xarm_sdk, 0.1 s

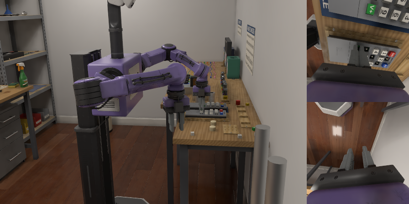R 371 -308 142, 0 0 -100, 92 38 0, 28. L 441 245 51, 1 0 -100, 100 2 1, 5. Base. Camera 523 -1441 589, -20 94 -29, 98 20 -3
right.set_servo_cartesian([371.2, -308.5, 142.1, 179.9, 0.0, 112.4])
right.set_gripper_position(252)
left.set_servo_cartesian([441.0, 244.7, 50.6, 179.4, -0.2, 91.4])
left.set_gripper_position(48)
base.move(0.0, 0.0, 0.0)

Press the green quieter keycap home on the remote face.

right.set_servo_cartesian([373.7, -307.4, 142.1, 180.0, 0.0, 112.4])
left.set_servo_cartesian([440.7, 242.8, 62.5, 180.0, 0.0, 91.4])
left.set_gripper_position(69)
